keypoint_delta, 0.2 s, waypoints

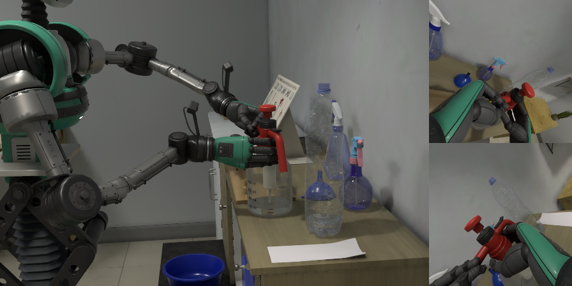R 118 296 1346, 81 13 58, 59 -6 -81, 49, tips 19 21 124, 21 84 125, 4 84 126, -12 88 122, -26 93 108. L 87 263 1391, -4 27 -96, -97 -25 -3, 0, tips 12 -46 122, 24 -47 125, 4 -55 126, -10 -41 60, -22 -40 55. Base. Camera 1331, -1 21 98, 100 5 0

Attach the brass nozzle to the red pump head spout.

R501505501506499489489502513t498515497i500484499m500490499r500499500l499500501 L501499502500499500500498500t500501500i502495502m501503499r500499499l500500500 B500500500
